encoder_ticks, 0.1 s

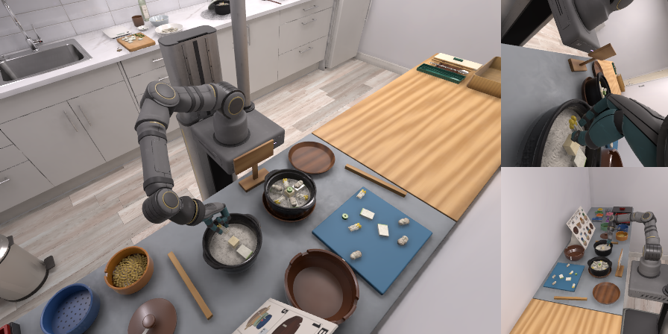R joints 89 62 63 79 -14 83 -141, 390 -264 90, 34 7 -94, -21 98 0, 4, tips 13 28 105, 13 52 106, 6 37 58. Torso joints 568. Base. Camera 748 -409 727, -56 40 -72, 62 79 -5
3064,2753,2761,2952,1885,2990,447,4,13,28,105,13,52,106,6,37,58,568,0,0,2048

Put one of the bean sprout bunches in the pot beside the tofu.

3059,2784,2736,2951,1865,2969,426,0,14,33,104,14,48,105,5,37,58,568,0,0,2048
